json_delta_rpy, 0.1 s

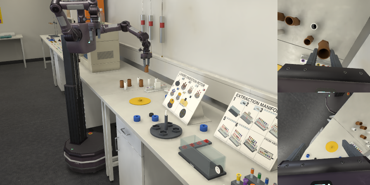R 382 -341 533, 0 0 -100, 0 100 0, 110. L 612 221 197, 0 0 -100, 51 86 0, 36. Base. Camera 1477 -2276 810, -34 88 -32, 94 35 -2

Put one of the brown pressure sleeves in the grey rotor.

{"right": {"position": {"x": -0.6, "y": -0.1, "z": -0.8}, "rotation": {"roll": 0.3, "pitch": 0.0, "yaw": 0.5}}, "left": {"grip": 0.00}}
